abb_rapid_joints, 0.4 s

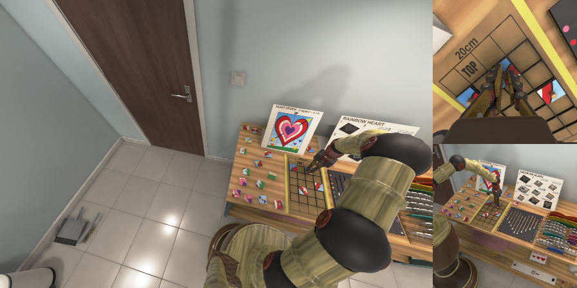R joints 20 34 30 77 0 39 10, 634 -217 24, 0 0 -100, -49 -87 0, 10. Torso joints 255. Base. Camera 45 215 902, 52 21 -83, 36 -93 0
MoveAbsJ [19.9,33.8,30.4,76.6,0.1,39.0,9.6], vmax, fine, tool0;
g_MoveTo 9.8;
Set_torso [254.5];
Set_base [0.0,0.0,0.0];

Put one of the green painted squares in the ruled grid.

MoveAbsJ [20.0,33.9,30.4,76.6,0.3,39.1,9.4], vmax, fine, tool0;
g_MoveTo 28.3;
